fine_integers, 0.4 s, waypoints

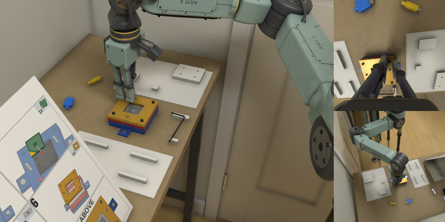R 646 -247 46, 0 0 -100, -34 -94 0, 13. Base. Camera 494 461 594, 6 -76 -64, -99 -10 3
64632,-24733,4635,-30911,5445,4,1296,0,0,0

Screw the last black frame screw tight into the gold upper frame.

64632,-24722,4642,-30908,5422,-2,1,0,-12,-2
